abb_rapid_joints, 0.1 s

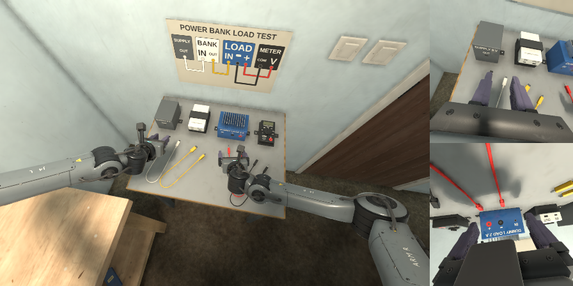R joints 50 30 -95 95 8 -63 -94, 560 -75 68, 77 2 -63, -3 100 0, 94. L joints 81 52 -117 106 -9 -40 -74, 595 221 149, 75 -14 -65, -19 -98 0, 36. Torso joints 577. Base. Head 0 62. Camera 224 0 809, 47 0 -88, 0 -100 0
T_ROB_R: MoveAbsJ [49.5,30.3,-95.0,94.7,8.4,-63.1,-94.2], vmax, fine, tool0;
T_ROB_R: g_MoveTo 94.0;
T_ROB_L: MoveAbsJ [80.8,51.9,-117.0,105.7,-9.0,-39.6,-73.8], vmax, fine, tool0;
T_ROB_L: g_MoveTo 36.2;
Set_torso [576.6];
Set_base [0.0,0.0,0.0];
Set_head [0.1,62.1];

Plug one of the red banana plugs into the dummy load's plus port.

T_ROB_R: MoveAbsJ [49.3,29.2,-94.7,92.1,8.1,-61.7,-93.9], vmax, fine, tool0;
T_ROB_R: g_MoveTo 55.9;
Set_base [0.0,-0.1,0.0];
